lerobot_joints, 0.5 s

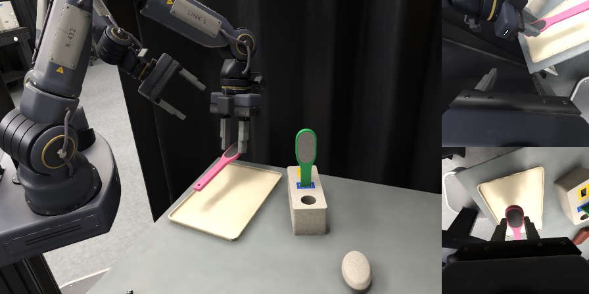R joints -34 40 -41 93 -8 67 154, 446 -239 104, -22 -21 -95, 50 -86 8, 37. L joints -39 27 15 123 -94 35 44, 399 -89 179, 66 -32 -68, -75 -24 -61, 80. Torso joints 464. Camera 204 -897 476, 27 84 -47, 93 -36 -11
{"right_j1.pos": -34.1, "right_j2.pos": 40.4, "right_j3.pos": -41.5, "right_j4.pos": 93.5, "right_j5.pos": -7.7, "right_j6.pos": 67.1, "right_j7.pos": 153.8, "right_grip.pos": 33, "left_j1.pos": -39.3, "left_j2.pos": 27.3, "left_j3.pos": 15.3, "left_j4.pos": 122.7, "left_j5.pos": -93.6, "left_j6.pos": 35.1, "left_j7.pos": 44.3, "left_grip.pos": 72, "t1.pos": 464.4}

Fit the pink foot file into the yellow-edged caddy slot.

{"right_j1.pos": -43.6, "right_j2.pos": 26.8, "right_j3.pos": -50.8, "right_j4.pos": 98.8, "right_j5.pos": -11.6, "right_j6.pos": 56.9, "right_j7.pos": 165.2, "right_grip.pos": 24, "left_j1.pos": -39.2, "left_j2.pos": 27.3, "left_j3.pos": 15.3, "left_j4.pos": 122.7, "left_j5.pos": -93.6, "left_j6.pos": 35.1, "left_j7.pos": 44.2, "left_grip.pos": 72, "t1.pos": 464.4}
